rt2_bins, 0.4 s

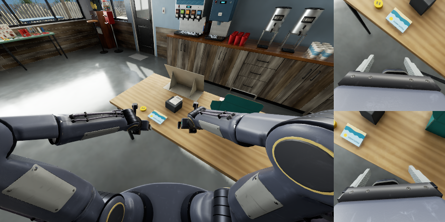R 435 -128 212, 43 -2 -90, -5 -100 0, 110. L 432 147 208, 46 -3 -89, -4 -100 1, 88. Base. Head 0 46. Camera 54 2 744, 69 0 -72, 0 -100 0

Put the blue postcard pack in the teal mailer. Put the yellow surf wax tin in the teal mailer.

0 128 128 128 128 128 128 0 128 128 128 128 128 128 52 188 178 108 128 128
